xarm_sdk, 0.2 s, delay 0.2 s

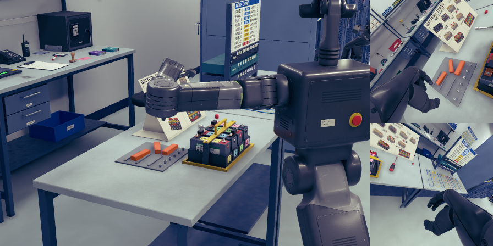R 368 -369 353, 1 0 -100, 99 17 1, 32, tips 15 24 124, 24 71 126, 6 70 125, -10 40 66, -22 39 60. L 370 453 217, 0 0 -100, -97 -26 0, 24, tips 15 -20 125, 15 -74 126, 6 -44 74, -10 -40 66, -22 -39 59. Base. Camera -1399 940 792, 90 -30 -31, -31 -95 0
right.set_servo_cartesian([367.6, -369.2, 352.9, 179.7, 0.2, 99.8])
right.set_gripper_position(281)
right.move_thumb(14.7, 23.8, 124.2)
right.move_index(24.1, 70.7, 125.6)
right.move_middle(6.0, 70.4, 125.5)
right.move_ring(-9.6, 40.1, 65.7)
right.move_little(-21.5, 38.9, 59.6)
left.set_servo_cartesian([369.7, 452.9, 217.4, 179.9, 0.2, -74.9])
left.set_gripper_position(212)
left.move_thumb(15.1, -20.1, 124.8)
left.move_index(15.4, -74.0, 125.6)
left.move_middle(6.5, -44.0, 73.9)
left.move_ring(-10.1, -40.0, 66.0)
left.move_little(-21.6, -38.9, 59.3)
base.move(0.0, 0.0, 0.0)

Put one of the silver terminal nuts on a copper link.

right.set_servo_cartesian([367.6, -369.0, 353.8, 179.6, 0.2, 99.9])
right.set_gripper_position(282)
right.move_thumb(14.8, 23.8, 124.8)
right.move_index(24.1, 70.9, 125.7)
right.move_middle(5.9, 70.3, 125.4)
right.move_ring(-10.4, 40.2, 65.7)
right.move_little(-21.2, 39.0, 59.1)
left.set_servo_cartesian([369.9, 452.8, 176.3, 180.9, -0.1, -74.9])
left.set_gripper_position(141)
left.move_thumb(15.1, -26.0, 124.8)
left.move_index(15.4, -68.0, 125.6)
left.move_middle(6.5, -44.0, 74.0)
left.move_ring(-10.2, -40.2, 65.5)
left.move_little(-21.3, -39.0, 59.4)
base.move(-0.1, -0.2, 0.0)
